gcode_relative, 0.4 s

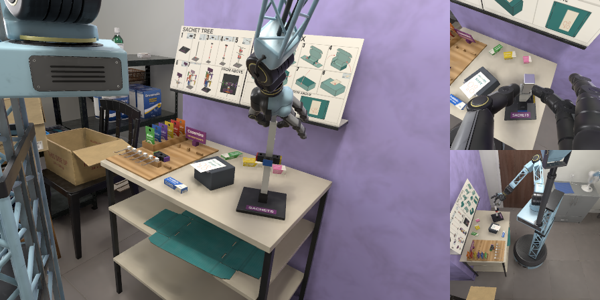R 615 58 295, 46 53 -71, 78 -62 4, 20, tips 0 -22 176, 30 94 177, 0 21 178, -30 95 176. Base. Camera 111 -694 552, 39 84 -37, 92 -39 7

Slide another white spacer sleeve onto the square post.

G91 G1 X-2.5 Y-2.6 Z3.8 A0.0 B0.0 C0.0 S41.5
M100 (thumb) 0.0 -14.2 0.2
M100 (index) 0.0 17.2 -9.1
M100 (middle) 0.0 12.1 0.1
M100 (ring) 0.0 19.7 -11.2
